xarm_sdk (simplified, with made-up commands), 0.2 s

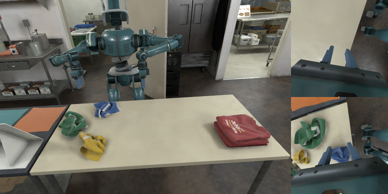R 410 -271 990, 10 0 -99, -99 1 -10, 50. L 434 186 975, 9 1 -100, -100 5 -9, 38. Base. Camera 1469 184 1524, -85 1 -53, 4 100 -5
right.set_servo_cartesian([410.1, -271.3, 989.8, -174.1, 0.1, -90.6])
right.set_gripper_position(385)
left.set_servo_cartesian([433.6, 186.4, 974.9, -175.1, 0.9, -92.8])
left.set_gripper_position(290)
base.move(0.0, 0.0, 0.0)

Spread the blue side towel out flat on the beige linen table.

right.set_servo_cartesian([420.5, -250.3, 976.8, -175.0, 0.0, -91.1])
left.set_servo_cartesian([446.8, 140.4, 957.9, -176.1, 0.7, -93.8])
base.move(0.1, -0.1, 0.0)
